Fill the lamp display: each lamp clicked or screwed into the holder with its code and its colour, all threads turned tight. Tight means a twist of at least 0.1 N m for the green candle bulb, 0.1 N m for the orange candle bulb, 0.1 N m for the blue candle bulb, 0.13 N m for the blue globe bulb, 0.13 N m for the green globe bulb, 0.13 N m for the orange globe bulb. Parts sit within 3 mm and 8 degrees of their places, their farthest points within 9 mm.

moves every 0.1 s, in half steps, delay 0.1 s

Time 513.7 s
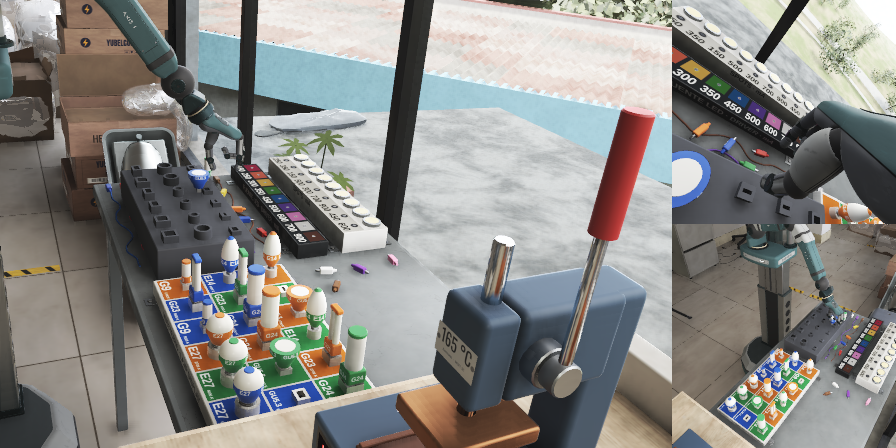C525 R444651649500600500597500523027t515518624i515576625m507544574e358533627

B453500500
B457500500
B462500500
B467500500
B473500500
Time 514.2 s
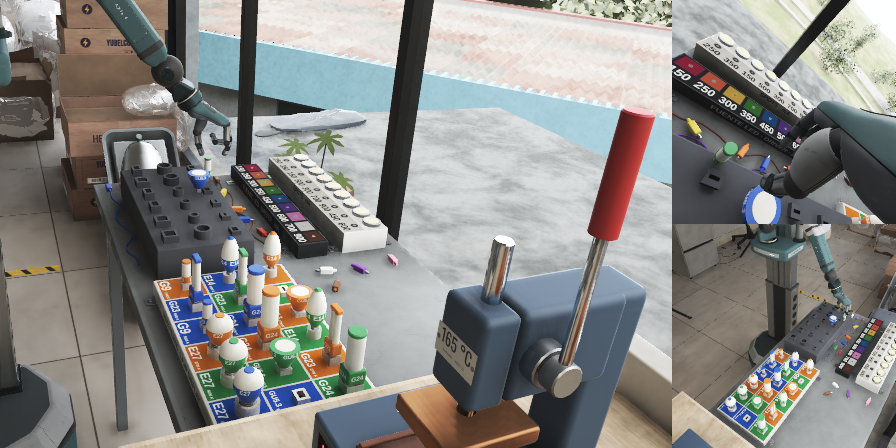C525 R434651671500600500597500523027t515518624i515576625m507544574e348533647

B478500500
B484500500
B490500500
hold
hold
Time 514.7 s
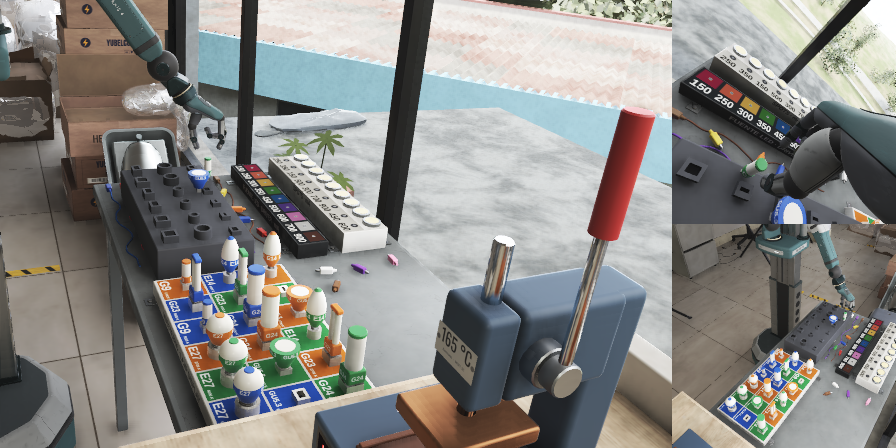C525 R430651679500600500597500523027t515518624i515576625m507544574e345533654

hold
hold
hold
hold
hold
